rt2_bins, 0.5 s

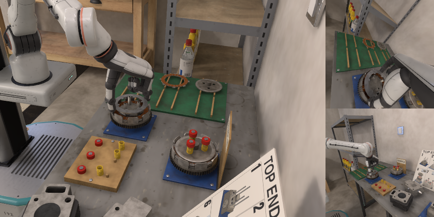R 602 -305 893, 1 1 -100, 73 68 1, 69, tips 21 3 177, 21 123 178, 9 64 89, -14 61 79, -31 59 72. Camera 804 -1034 1374, -12 82 -56, 98 17 5

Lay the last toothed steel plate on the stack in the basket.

0 129 129 126 127 128 128 154 128 128 128 128 128 128 128 128 128 128 128 128 128 128 128
